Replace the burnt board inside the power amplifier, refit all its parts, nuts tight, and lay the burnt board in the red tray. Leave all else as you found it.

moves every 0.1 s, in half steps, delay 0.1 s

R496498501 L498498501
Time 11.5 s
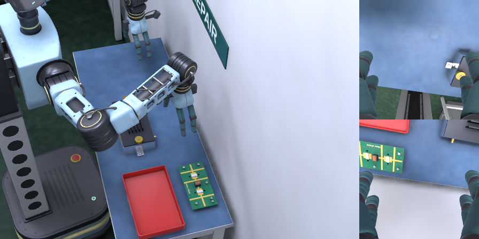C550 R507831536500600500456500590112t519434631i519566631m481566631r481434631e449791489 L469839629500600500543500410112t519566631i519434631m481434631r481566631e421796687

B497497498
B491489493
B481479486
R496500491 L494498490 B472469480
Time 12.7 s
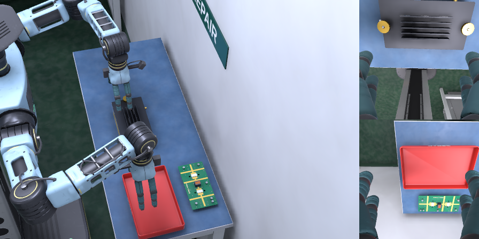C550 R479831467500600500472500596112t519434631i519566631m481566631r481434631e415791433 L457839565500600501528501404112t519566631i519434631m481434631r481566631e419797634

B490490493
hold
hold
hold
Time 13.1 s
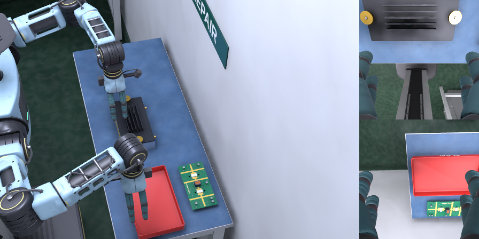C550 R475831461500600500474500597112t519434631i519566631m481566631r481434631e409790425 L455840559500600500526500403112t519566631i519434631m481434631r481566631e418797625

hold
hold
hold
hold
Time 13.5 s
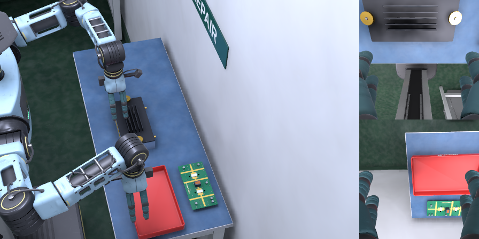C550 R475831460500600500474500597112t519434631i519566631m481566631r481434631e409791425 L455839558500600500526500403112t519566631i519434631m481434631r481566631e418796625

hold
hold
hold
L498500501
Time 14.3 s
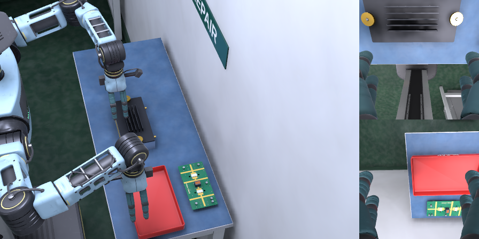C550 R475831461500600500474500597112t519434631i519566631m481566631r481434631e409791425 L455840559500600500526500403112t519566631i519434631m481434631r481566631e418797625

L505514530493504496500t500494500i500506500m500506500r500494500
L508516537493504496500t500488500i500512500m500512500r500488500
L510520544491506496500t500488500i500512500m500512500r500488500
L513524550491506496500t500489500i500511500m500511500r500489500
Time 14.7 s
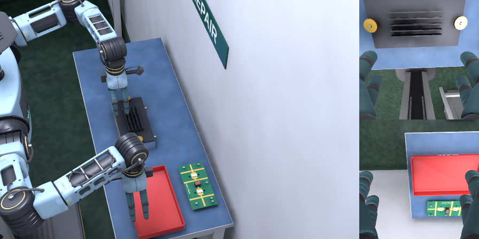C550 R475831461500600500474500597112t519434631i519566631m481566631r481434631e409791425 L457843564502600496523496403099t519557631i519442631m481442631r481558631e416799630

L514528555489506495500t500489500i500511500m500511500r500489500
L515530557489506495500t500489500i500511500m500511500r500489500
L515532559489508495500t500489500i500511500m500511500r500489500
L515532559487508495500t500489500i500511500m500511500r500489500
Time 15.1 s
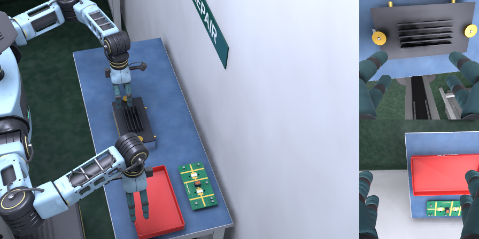C550 R475831461500600500474500597112t519434631i519566631m481566631r481434631e409791425 L459847573504599489520489403073t519543631i519455631m481455631r481545631e412803638

L515532559487508495500t500489500i500511500m500511500r500489500
L515534557489506495500t500488500i500511500m500511500r500489500
L513534557489506495500t500495500i500512500m500512500r500488500
L512532552489506495500t500494500i500505500m500505500r500495500
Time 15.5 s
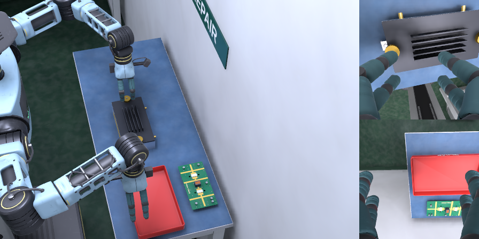C550 R475831461500600500474500597112t519434631i519566631m481566631r481434631e409791425 L462853582505598482515482403046t519530631i519467632m481467632r481533632e407808646

L511530548491506496500i500505500m500505500r500494500
L511528540493504496500t500494498i500507498m500507498r500493498
L507528532494504499500t500498499i500502499m500502499r500498499
L505526522t500501500i500501500m500501500r500499500
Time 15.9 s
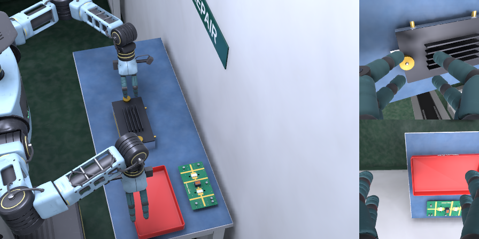C550 R475831461500600500474500597112t519434631i519566631m481566631r481434631e409791425 L465858589507597477512476404033t519524630i519475631m481475631r481525631e403812651

L501522513t500502501
L499518506
L498512501
hold
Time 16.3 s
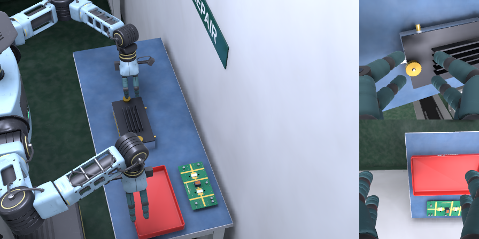C550 R475831461500600500474500597112t519434631i519566631m481566631r481434631e409791425 L465862591506597475511475404035t519526631i519474631m481474631r481525631e401814652

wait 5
L496498501
hold
hold
hold
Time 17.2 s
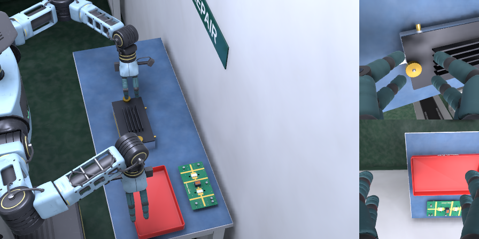C550 R475831461500600500474500597112t519434631i519566631m481566631r481434631e409791425 L465862591507597476511475404035t519526631i519474631m481474631r481525631e401814652

L498498501
R496500501500504500500
R496502499502510500500
R495508497504522501500
R496514493508536502500
R496520493512550503500e496526491
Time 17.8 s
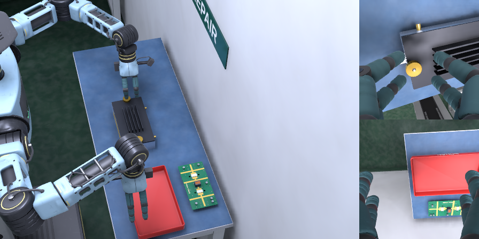C550 R475832461500600501479499598112t519434631i519566631m481566631r481434631e409792425 L465862591507597476511475404035t519526631i519474631m481474631r481525631e401814652

R495528495515564506500e495534488
R494534501517574508500
R496540509518584512500
R497546520519592517500e506562491
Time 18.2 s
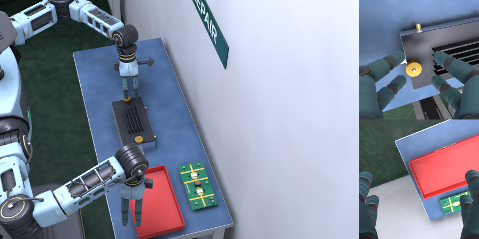C550 R475836460499600509512491599112t519434631i519566631m481566631r481434631e408798423 L465862591507597476511475404035t519526631i519474631m481474631r481525631e401814652

R500550533520600521500e515566496
R502552550520604527500e520576501
R504550569519604533500e533576510 Le504502499
R504546585515604539500e543574517
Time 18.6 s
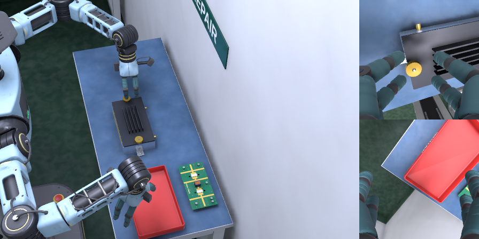C550 R475844464496598522562485577112t519434631i519566631m481566631r481434631e409808422 L465862591507597476511475404035t519526631i519474631m481474631r481525631e401814652

R506540604512604544500e555566528
R506532619505602547500e567560539 L498500501498500500500
R505522631499598547500e577546549
R502512638493594546500e579534556
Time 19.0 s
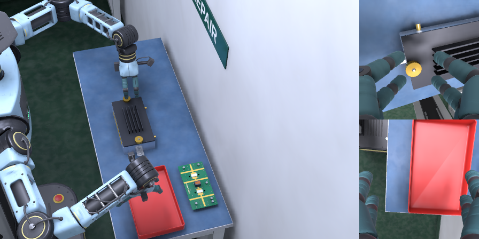C550 R476851477491594532594497535112t519434631i519566631m481566631r481434631e417819425 L465862591507597476511475404035t519526631i519474631m481474631r481525631e401815652

R497502641486590542500e581516563
R491494640478588538500e582504569
R486488634474584533500e581484573
R483484623469582525500e575470574
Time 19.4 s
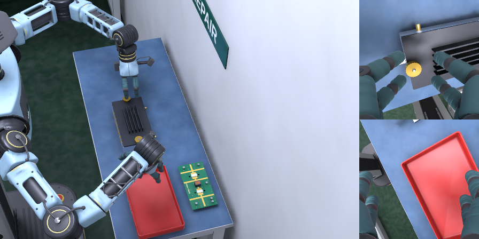C550 R477853502484593534594525476112t519434631i519566631m481566631r481434631e430823435 L465862591507597475511474404035t519526631i519474631m481474631r481525631e401815652

R480482610465580518500e565462571
R479482596464578512500e557450569
R478484581464576506500e550448568 Le500494500
R482486568466572498500e538446563 Le500496500
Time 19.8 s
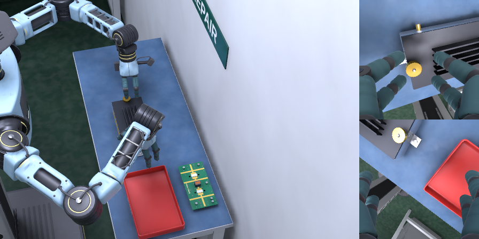C550 R474850521484596523570527433112t519434631i519566631m481566631r481434631e442818447 L465862591507597475511474404035t519526631i519474631m481474631r481525631e401815652

R485486554469566492500e531444559 L498498501
R488488540474558490500e522448546
R492490531478552489500e516452543
R495492521482542489500e512460536
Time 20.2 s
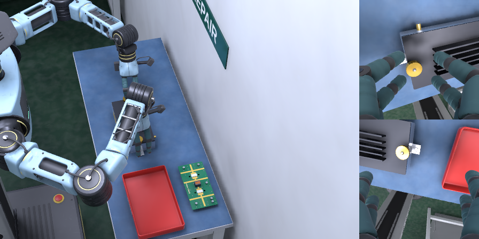C550 R472849531493599509539511409112t519434631i519566631m481566631r481434631e448809456 L465862591507597475511474404035t519526631i519474631m481474631r481525631e401814652

R496494516486534490500e508472527
R498494510492522492500e504478517
R497496505495512495500
hold
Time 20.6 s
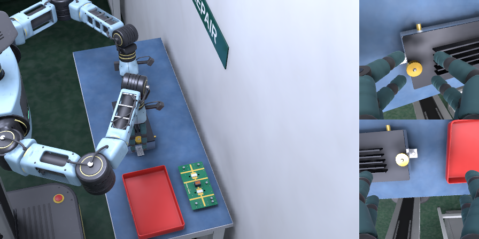C550 R472848534499600501519501402112t519434631i519566631m481566631r481434631e449803461 L465862591507597475511474404035t519526631i519474631m481474631r481525631e401814652

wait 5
R496498499
hold
hold
hold
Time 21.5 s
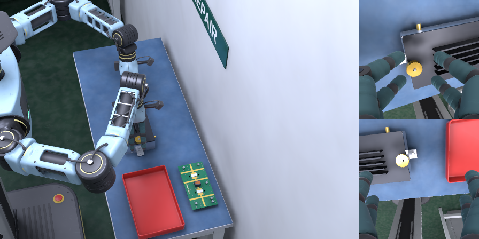C550 R472847534500600500517500401112t519434631i519566631m481566631r481434631e449802462 L465862591507597475511474404035t519526631i519474631m481474631r481525631e401814652

hold
R498500500502500500500
R498502501504500501500
R497504503
R497506505506502501500
R496508507508502502500
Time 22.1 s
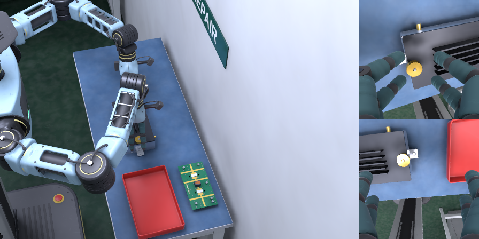C550 R472848534500600501517501402112t519434631i519566631m481566631r481434631e449802461 L465862591507597475511474404035t519526631i519474631m481474631r481525631e401814652

R496510509510500502500
R494514509512500503500
R493516511512500503500
R493518513514500503500t500506500i500494500m500494500r500506500
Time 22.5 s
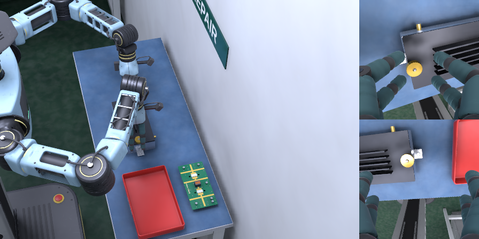C550 R471849536498600506517506402112t519434631i519566631m481566631r481434631e449804460 L465862591507597475511474404035t519526631i519474631m481474631r481525631e401814652

R494520515516500504500t500512500i500488500m500488500r500512500
R494524515516500504500t500511500i500489500m500489500r500511500
R494524515517500504500t500511500i500489500m500489500r500511500
R492526515515500506500t500511500i500489500m500489500r500511500
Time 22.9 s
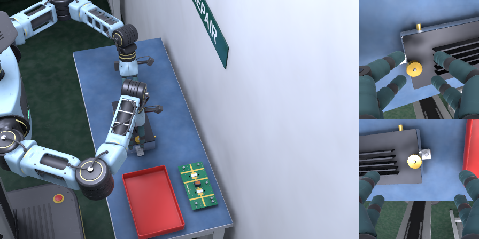C550 R470853538496599514516514402095t519445631i519556632m481556632r481444632e449807458 L465862591507597475511474404035t519526631i519474631m481474631r481525631e401814652

R492524515515500506500t500511500i500489500m500489500r500511500
R493524513512500503500t500511500i500490500m500490500r500510500
R496522509510500502500t500511500i500490500m500490500r500510500
R497520505508500502500t500511500i500489500m500489500r500511500
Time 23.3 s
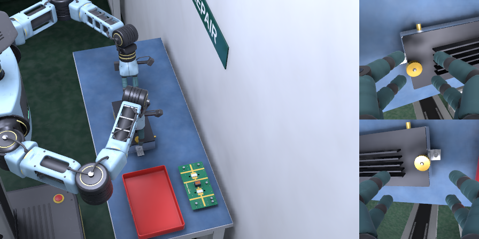C550 R470857541494597522516523404070t519458631i519544632m481544632r481456632e448810457 L465862591507597475511474404035t519526631i519474631m481474631r481525631e401814652

R497518503t500512500i500489500m500489500r500511500
R498516501t500505499i500489499m500489499r500511499
R498514501t500506499i500495499m500495499r500505499
R498510500i500494500m500494500r500506500
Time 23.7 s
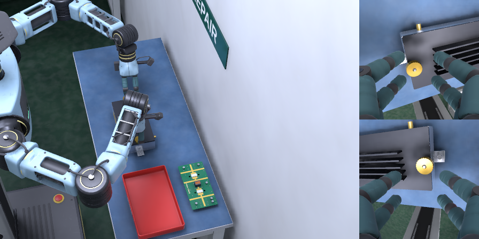C550 R469860542493597525516526405045t519471631i519532631m481532632r481468631e448812456 L465862591507597475511474404035t519526631i519474631m481474631r481525631e401814652

R498506500i500496500m500496500r500504500
R498504500t500507499i500488498m500488498r500512498
Rt500502500i500495499m500495499r500505499
Rt500499500i500501500m500501500r500499500
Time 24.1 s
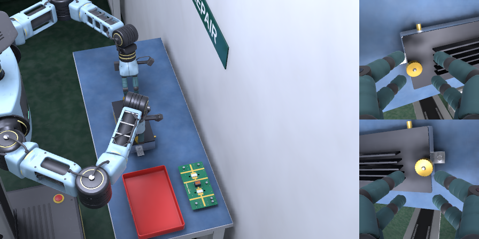C550 R469862542493596525516526405033t519476630i519525631m481525631r481475631e448813456 L465862591507597475511474404035t519526631i519474631m481474631r481525631e401814652

Rt500497501
hold
hold
R496504501486504497500 L499506498516500504500
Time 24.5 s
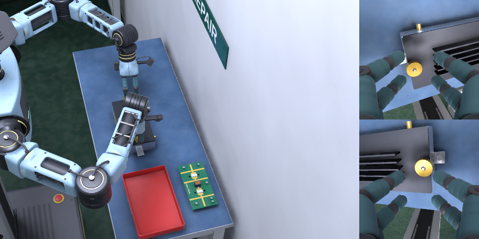C550 R469862542493597525516526405034t519475631i519525631m481525631r481475631e448813456 L465862591507597475511474404035t519526631i519474631m481474631r481525631e401814652

R495510505471506491500 L501514494529500507500
R494516507460508488500 L502518492541500510500
R496518507458508488500 L501522494543500510500
R497522505469506491500 L501524496531500508500
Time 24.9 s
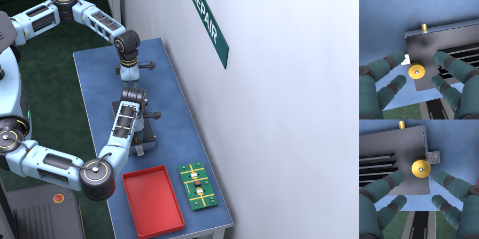C550 R469864542497599511513511401035t519475631i519526631m481525631r481475631e450811461 L465864591503599490511489401035t519526631i519474631m481474631r481525631e405813648

R497526503 L499528498517500504500
R498526500 L499526498
R498522500t500506500i500495500m500495500r500505500 L496522499t500494500i500506500m500506500r500494500
R498514500t500512500i500489500m500489500r500511500 L498514500t500488500i500512500m500512500r500488500
